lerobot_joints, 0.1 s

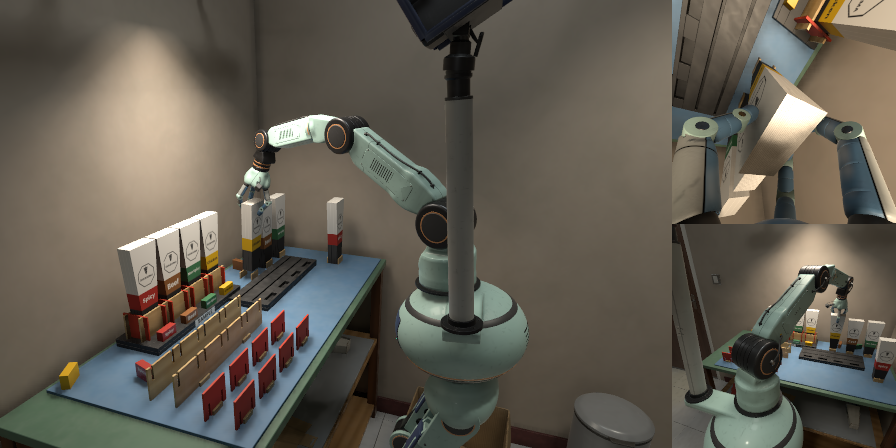R joints 22 48 51 11 59 -26, 686 -246 281, 33 0 -95, 95 0 33, 40, tips 0 -40 147, 17 13 143, -17 13 143. Torso joints 303. Base. Camera -99 1122 693, 31 -91 -29, -95 -32 1
{"j1.pos": 22.2, "j2.pos": 47.7, "j3.pos": 50.9, "j4.pos": 10.7, "j5.pos": 58.6, "j6.pos": -26.1, "grip.pos": 28, "thumb_x.pos": 0.0, "thumb_y.pos": -40.5, "thumb_z.pos": 146.7, "index_x.pos": 16.9, "index_y.pos": 13.3, "index_z.pos": 143.3, "middle_x.pos": -17.2, "middle_y.pos": 13.2, "middle_z.pos": 143.3, "t1.pos": 303.2, "forward.pos": 0.0, "left.pos": 0.0, "turn_left.pos": 0.0}

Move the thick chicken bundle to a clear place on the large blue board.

{"j1.pos": 22.3, "j2.pos": 47.0, "j3.pos": 48.1, "j4.pos": 10.3, "j5.pos": 62.3, "j6.pos": -25.3, "grip.pos": 16, "thumb_x.pos": 0.0, "thumb_y.pos": -23.5, "thumb_z.pos": 142.7, "index_x.pos": 8.9, "index_y.pos": 5.3, "index_z.pos": 140.3, "middle_x.pos": -9.2, "middle_y.pos": 5.2, "middle_z.pos": 140.3, "t1.pos": 303.3, "forward.pos": -0.2, "left.pos": 0.0, "turn_left.pos": 0.0}
